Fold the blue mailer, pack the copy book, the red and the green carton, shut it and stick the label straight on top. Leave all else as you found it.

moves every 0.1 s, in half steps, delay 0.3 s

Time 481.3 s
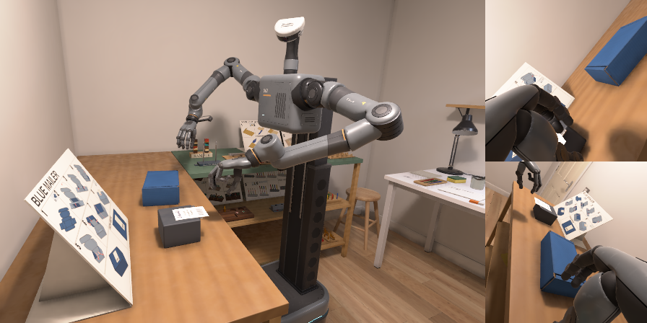C515 R433571591495598483479483404064t517507624i527587625m506587625r484587621e485466666 L484581470468594490595532500038t517481624i526426625m506427625r487460567e605518452

R500502500 L495498466503478504500
hold
hold
hold
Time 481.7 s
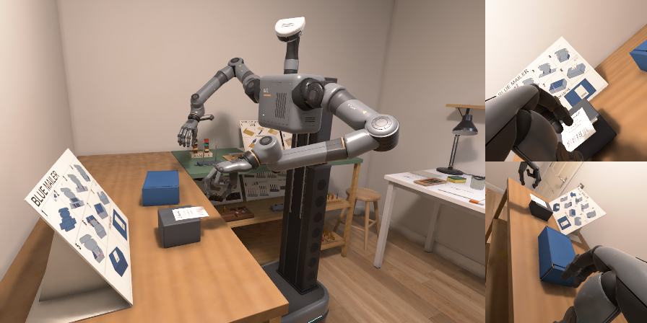C515 R433570599495598483474482405064t517507624i527587625m506587625r484587621e490466669 L481580456465593487587537532036t517480624i526427625m506427625r487460567e606528456

hold
hold
R500498500 L498498502
R502498502
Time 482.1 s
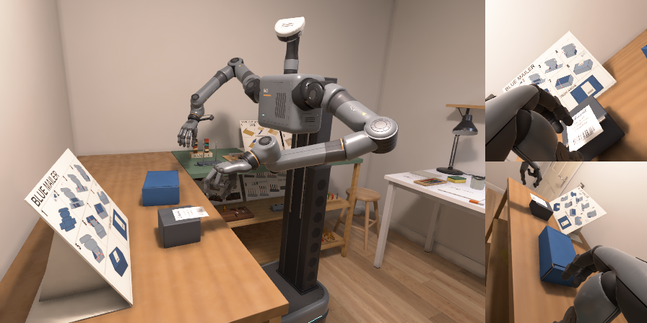C515 R433570599495598483474483405064t517507624i527587625m506587625r484587621e489466669 L481580455466593486586537535036t517480624i526427625m506427625r487460567e606529456

hold
hold
hold
L498516500496500515500
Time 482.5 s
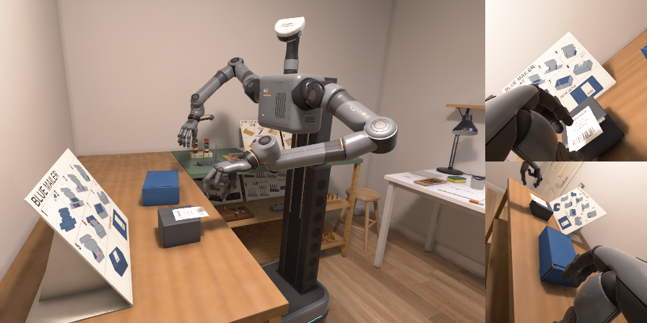C515 R434570599495598483474483405064t517507624i527587625m506587625r484587621e490466669 L481580455466593486586537535036t517480624i526427625m506427625r487460567e606529456

L496534499490500530500
R500500500 L498542498487500534500
L500542498487500532500e518616635
L498534498490500526500e500596627
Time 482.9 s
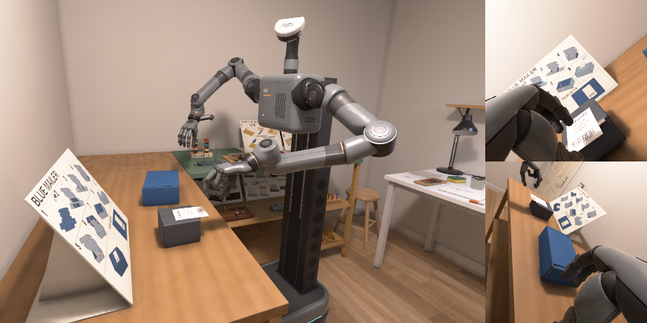C515 R433570599495598483474483405064t517507624i527587625m506587625r484587621e490466669 L480582455459590484583544534036t517480624i526427625m506427625r487460567e607532458

L492526497492500517500
L485516496494500515500
L489518494496500513500
L491522491496500511500
